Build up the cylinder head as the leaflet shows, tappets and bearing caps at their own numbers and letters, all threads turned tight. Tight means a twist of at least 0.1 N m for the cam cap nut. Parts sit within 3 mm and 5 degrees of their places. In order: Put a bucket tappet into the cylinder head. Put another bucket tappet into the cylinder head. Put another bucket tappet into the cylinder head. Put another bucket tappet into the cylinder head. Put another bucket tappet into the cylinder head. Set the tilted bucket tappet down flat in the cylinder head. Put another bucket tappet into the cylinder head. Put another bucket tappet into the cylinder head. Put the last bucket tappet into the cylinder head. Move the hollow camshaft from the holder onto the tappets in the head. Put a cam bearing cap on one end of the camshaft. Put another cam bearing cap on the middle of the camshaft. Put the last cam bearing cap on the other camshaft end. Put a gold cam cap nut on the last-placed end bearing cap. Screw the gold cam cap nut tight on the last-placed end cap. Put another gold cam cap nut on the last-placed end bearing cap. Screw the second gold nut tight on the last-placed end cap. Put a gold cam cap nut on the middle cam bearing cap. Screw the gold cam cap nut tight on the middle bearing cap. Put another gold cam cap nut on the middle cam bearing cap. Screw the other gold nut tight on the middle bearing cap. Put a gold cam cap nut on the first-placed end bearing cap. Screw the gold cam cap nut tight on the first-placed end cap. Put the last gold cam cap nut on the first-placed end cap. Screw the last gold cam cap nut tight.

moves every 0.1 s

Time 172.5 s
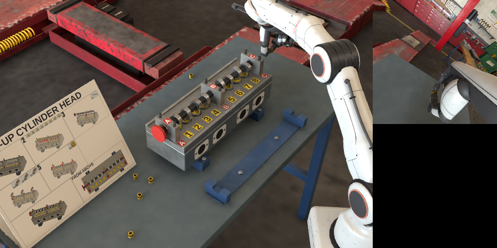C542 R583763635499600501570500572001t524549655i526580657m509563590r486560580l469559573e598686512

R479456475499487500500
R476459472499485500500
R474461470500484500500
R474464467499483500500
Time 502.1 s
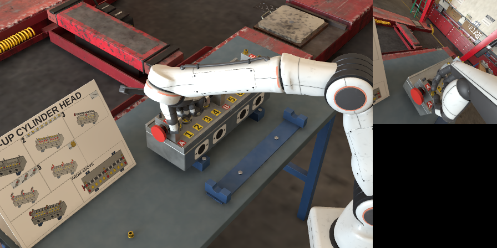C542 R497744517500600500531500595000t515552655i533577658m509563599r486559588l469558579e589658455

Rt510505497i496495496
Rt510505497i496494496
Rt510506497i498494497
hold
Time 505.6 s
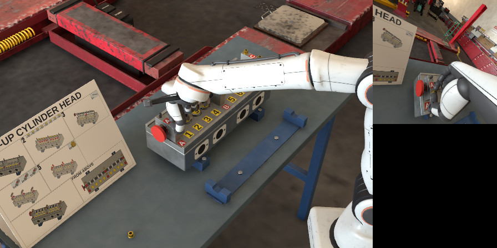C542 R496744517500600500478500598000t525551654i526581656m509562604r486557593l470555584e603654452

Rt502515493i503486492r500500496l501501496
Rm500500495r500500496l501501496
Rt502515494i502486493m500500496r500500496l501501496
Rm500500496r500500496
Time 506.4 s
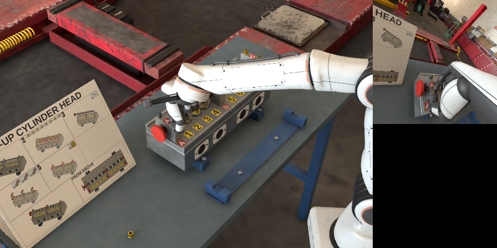C542 R496744517500600500478500598000t524552654i526580657m509562592r486558582l470558574e603654452

R501500500500508500500
R501500500500511500500m500502498r500502498l500501499
R501500500500513500500
R501500500500513500500
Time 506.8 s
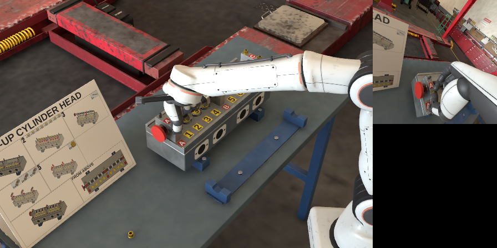C542 R496744517499600500495500600000t523552654i526581657m509564589r486560580l469559572e599654453

R501500500500513500500r499502499
R502500500499513500500
R502500500499514499500
R502500500500514499500
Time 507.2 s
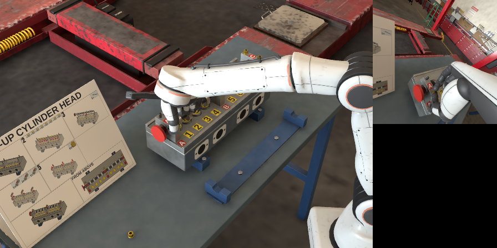C542 R496744517499600500512500599000t523552654i526581657m509564589r485561579l469559572e594656454

R502500500500513500500
R502500500499513500500
R503500500499513500500
R503500500500514500500
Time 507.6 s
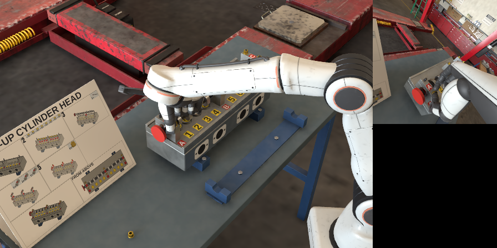C542 R496744517499600500533500595000t522551655i526581657m509564589r485561579l469559572e588658455

R503500499500514499500
R503501499499510499500
R503501499499505500500
hold
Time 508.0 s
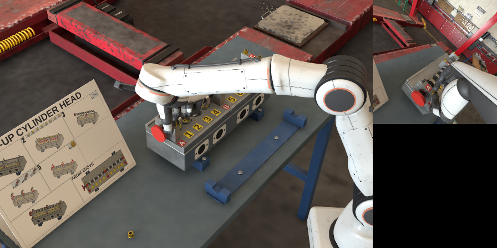C542 R496744517499600500543500590000t521551655i526581657m509564589r485561579l469559572e584660456

Rt507515492
hold
R503500499t504508497i502492496
Rt499500500i500500501
R503499499t499499500i500501500
Rt499498500i499502500
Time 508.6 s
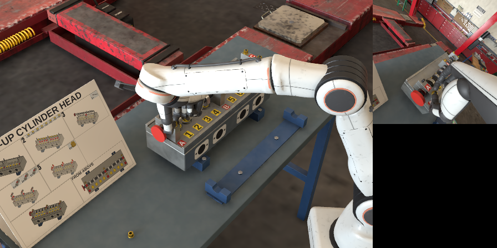C542 R496744516499600500544500590002t521550655i526582657m509564589r485561579l469559572e584660456

R501494499t499498500i499503499
R499484497500499500500t500497500i500503500
R497478492500496500500t501492500i499509500m500498506r500498505l501498503
R494481485500493500500t502491501i499510500m500499508l501497505
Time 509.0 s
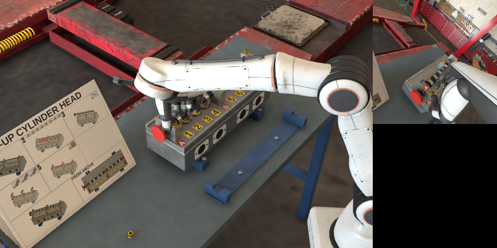C542 R496738515499600500542500591008t521546655i525587657m509563591r485560581l469559573e585660455

R491489479500491500500t502494500m500500508r500498509l501497508
R489497474500489500500m500500508r500498507
R486504469500486500500t501499500m500499507r500501505l500500504
R484511464500484500500m500499505r500500503l501500502
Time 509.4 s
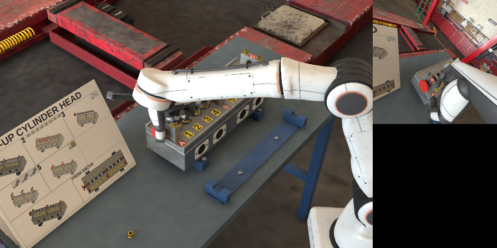C542 R489737502500600500523500597018t524539655i524594657m509562603r486558590l469556582e587659452

R483516461500483501500m500500503r500500503l501500503
R482519460499483501500
R482521459499483501500r500499502
R482522460499482501500
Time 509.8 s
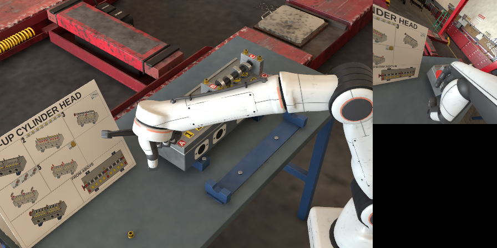C542 R481746485500600500497500600018t524539655i524594657m509562605r486557594l470556584e587658447

R482523460499482501500
R483524461499483501500
R483527462499483501500
R484529464499484501500
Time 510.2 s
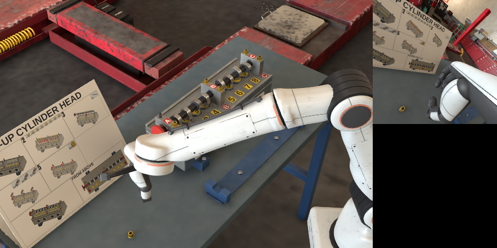C542 R473757468501600500472500596018t524539655i524594657m509562605r486557594l470556584e585659444

R486532468499486501500
R488537472499487501500
R490539478499490502500
R494539484499493501500
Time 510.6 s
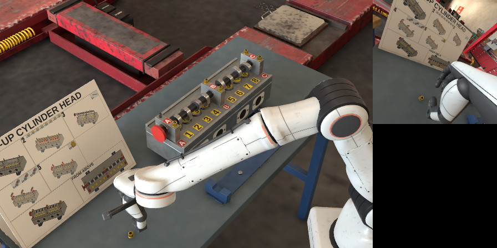C542 R467773457500600500456500590018t524539655i524594657m509562605r486557594l470556584e579662440

R497534491499495501500
R499528496
R500518499
R501508501
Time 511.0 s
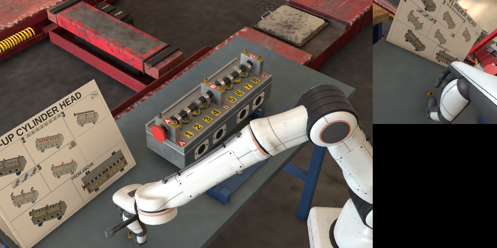C542 R466783455500600500453500588018t524539655i524594657m509562605r486557594l470556584e574665439

R501502501
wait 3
R501499501
hold
R501499502
hold
hold
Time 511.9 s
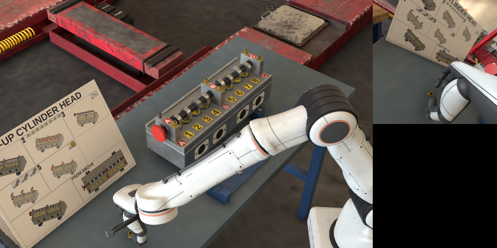C542 R466784455500600499453500588018t524539655i524594657m509562605r486557594l470556584e574666439

hold
R500504501t501505500i501494500
R500510501
R500512501i500494500
R500510500t500502500i500494500
